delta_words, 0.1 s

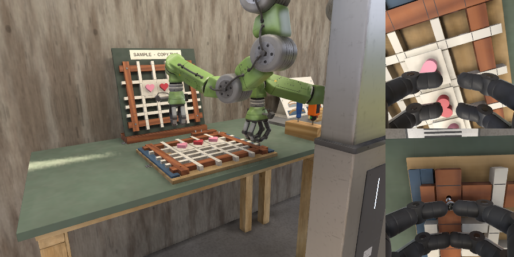R 258 312 1014, 0 100 0, -87 0 -49, 4, tips 19 -9 130, 18 11 131, -18 6 129, -18 -6 129. L -72 244 1060, 0 100 0, -21 0 98, 14, tips 19 15 131, 18 -15 130, -18 -15 130, -18 15 130. Base. Camera 1210, -1 24 97, 100 3 0

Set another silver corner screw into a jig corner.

R down 1 tipnear 3 tipleft 1 close 4t500504498i500493495m500497498r500503498 L right 0 tipaway 0 close 1t500500500i500500500m500500500r500500500 B500500500
